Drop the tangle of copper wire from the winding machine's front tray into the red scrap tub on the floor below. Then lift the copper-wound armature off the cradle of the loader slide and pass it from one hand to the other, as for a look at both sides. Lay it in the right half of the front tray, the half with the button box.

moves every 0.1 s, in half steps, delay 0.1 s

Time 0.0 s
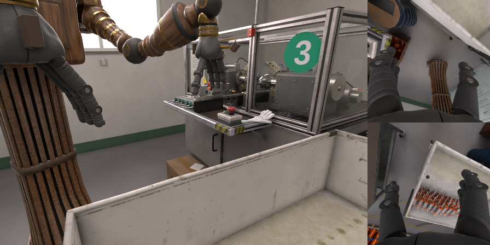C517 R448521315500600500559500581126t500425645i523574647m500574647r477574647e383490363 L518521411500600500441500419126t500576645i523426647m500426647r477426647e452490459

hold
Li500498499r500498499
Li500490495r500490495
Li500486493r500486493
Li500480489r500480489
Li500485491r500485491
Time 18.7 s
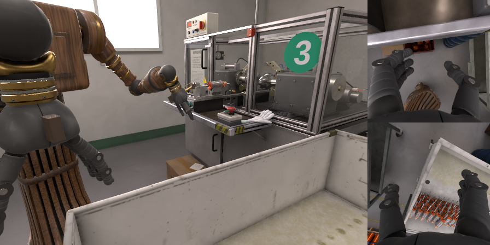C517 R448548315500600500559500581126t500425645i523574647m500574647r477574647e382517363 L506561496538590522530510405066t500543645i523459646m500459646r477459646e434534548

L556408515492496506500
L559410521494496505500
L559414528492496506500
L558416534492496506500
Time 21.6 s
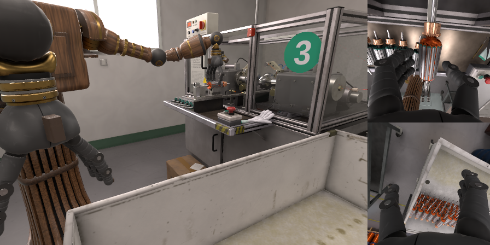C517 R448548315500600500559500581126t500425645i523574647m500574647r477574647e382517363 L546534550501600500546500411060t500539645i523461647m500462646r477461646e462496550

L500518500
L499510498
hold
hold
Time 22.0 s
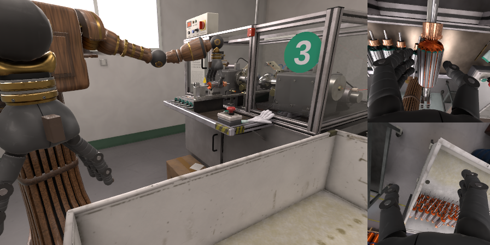C517 R448548315500600500559500581126t500425645i523574647m500574647r477574647e382517363 L546537550499600500546500411061t500540645i523461647m500461646r477461646e463497548

hold
hold
L500500500t500496500i500504500m500504500r500504500
Lt500495500i500505500m500505500r500505500
Li500505500m500505500r500505500
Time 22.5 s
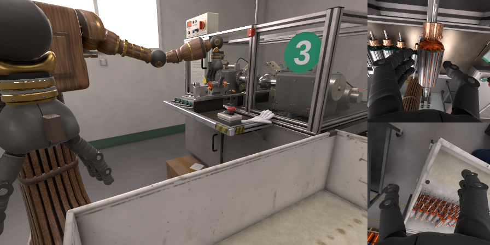C517 R448548315500600500559500581126t500425645i523574647m500574647r477574647e382517363 L546537550499600500546500411060t500540645i523461647m500462646r477462646e463497549

Lt500495500i500505500m500505500r500505500
Lt500495500i500505500m500505500r500505500
Lt500495500i500505500m500505500r500505500
Lt500495500i500505500m500505500r500505500
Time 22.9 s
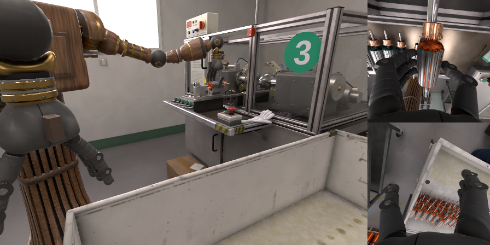C517 R448548315500600500559500581126t500425645i523574647m500574647r477574647e382517363 L546537550499600500546500411049t500534645i523467647m500468647r477468646e463497549

Lt500501500i500505500m500505500r500505500
Lt500501500i500505500m500499500r500499500
Lt500488498i500505499m500505499r500505499
Lt500475492i500510497m500511497r500511497
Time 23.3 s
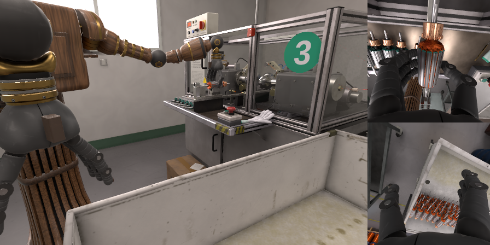C517 R448548315500600500559500581126t500425645i523574647m500574647r477574647e382517363 L546537550499600500546500411045t500534645i523471647m500471647r477471647e463497549

Lt500466487i500515495m500517495r500517495
Lt500469487i500516495
Lt500469487i500517495m500518495r500518495
Lt500469488
Lr500517496
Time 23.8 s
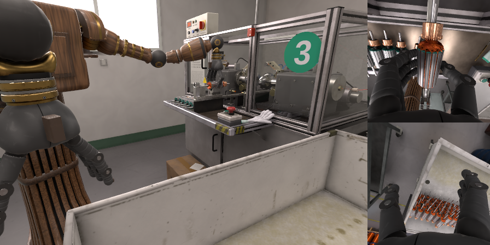C517 R448548315500600500559500581126t500425645i523574647m500574647r477574647e382517363 L546537550499600500546500411040t500530644i523472646m500472646r477472646e463498548

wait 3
L498494501
L497494502
hold
hold
R500498503502502499500t500504500i500496500m500496500r500496500 L497490502
R501496504502506499500t500512500i500488500m500488500r500488500 L498486501
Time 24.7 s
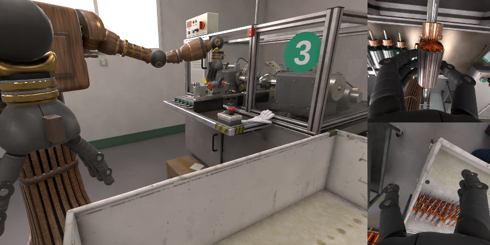C517 R449548315500600500559500581126t500425645i523574647m500574647r477574647e382517363 L546537550499600500546500411040t500530644i523472646m500472646r477472646e463497549

R504494505503510498500 L498476501
R505494506506516498500t500510499i500490499m500490499r500490499 L498466494500500497500
R506492508506522498500t500507499i500490499m500490499r500490499 L500460480499500496500
R510492510508524497500t500506500i500489500m500489500r500489500 L502456463498500497500
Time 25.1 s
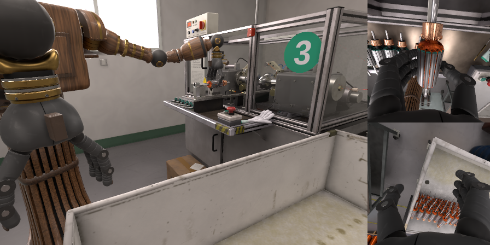C517 R450547317501600503565497576107t500436645i523561647m500561647r477561647e383516363 L546534550500600500546500411040t500530644i523472646m500472646r477472646e463497549

R512490513509526496500t500506500i500488500m500488500r500488500 L503464445498498497500
R512490513509528496500t500507500i500487500m500487500r500487500 L504478422495496496500r500519494
R511490512509528496500t500508500i500488500m500488500r500488500 L499492400495494496500t500471489r500524493
R507490510512528496500t500509499i500495500m500495500r500495500 L493496385495492496500t500470488m500519495r500522494
